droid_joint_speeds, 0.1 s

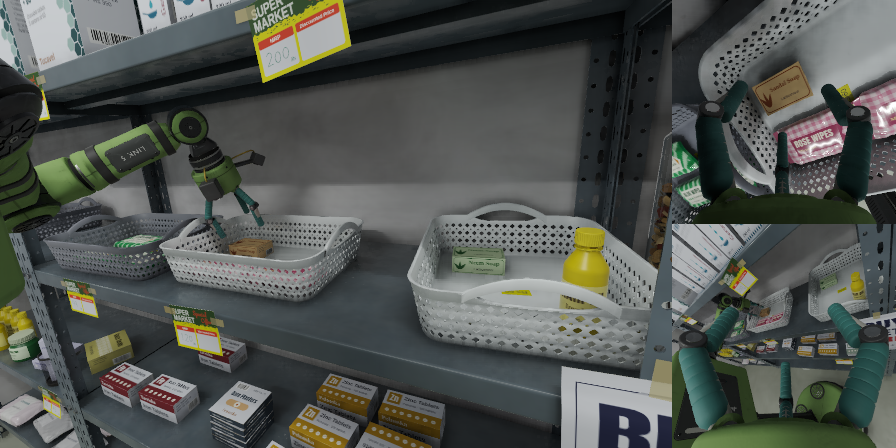R joints 37 65 -5 141 -71 50 2, 368 -91 347, 36 91 -22, 92 -39 -9, 102. L joints -49 54 68 117 -118 91 34, 286 589 84, 31 25 -92, 68 -73 3, 88. Torso joints 755. Camera 281 -153 251, 27 93 -25, 95 -30 -8

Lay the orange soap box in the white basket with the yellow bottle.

[0.00, 0.00, 0.00, 0.00, 0.00, 0.00, 0.00, 0.00, 0.00, -0.01, -0.01, 0.00, -0.01, -0.01, -0.01, 0.06, 0.000]
